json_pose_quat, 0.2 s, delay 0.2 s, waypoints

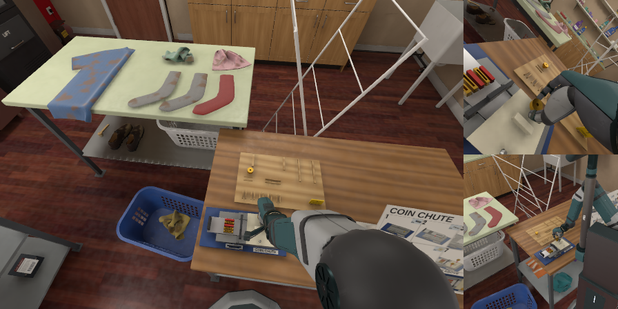R 79 486 69, 0 0 -100, 7 100 0, 17, tips 15 25 124, 16 69 125, 6 45 69. Base. Head 85 55. Camera -54 245 826, 5 57 -82, 100 -9 0
{"arm": {"position": [0.079, 0.486, 0.069], "rotation": [0.000, -0.035, -0.999, -0.001], "gripper": 0.017, "thumb": [0.015, 0.025, 0.124], "index": [0.016, 0.069, 0.125], "middle": [0.006, 0.045, 0.069]}, "base": [0.000, 0.000, 0.000], "head": [1.482, 0.958]}

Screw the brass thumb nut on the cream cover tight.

{"arm": {"rotation": [-0.001, -0.038, -0.999, -0.001], "gripper": 0.002, "thumb": [0.001, 0.037, 0.123], "index": [0.030, 0.058, 0.124]}, "head": [1.481, 0.959]}
